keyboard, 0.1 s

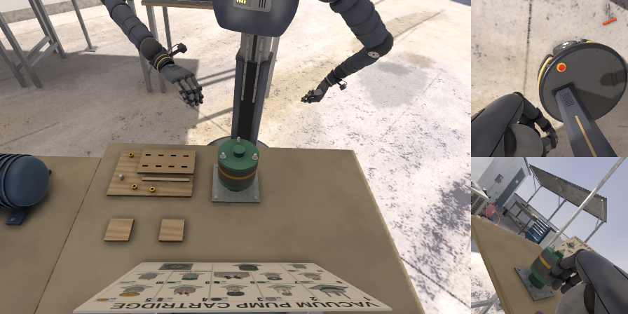R -102 520 697, 39 82 -41, 59 -57 -57, 38, tips 15 20 125, 21 73 125, 4 73 125, -12 74 122, -27 76 109. L 410 789 1132, -96 28 -5, -28 -96 -2, 0, tips 16 -49 122, 15 -60 126, 6 -43 74, -10 -40 66, -22 -39 60. Base. Camera 1490, 5 75 66, 100 -6 0

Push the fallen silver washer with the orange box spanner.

R> d4 f4 w3 q1 l1 x1
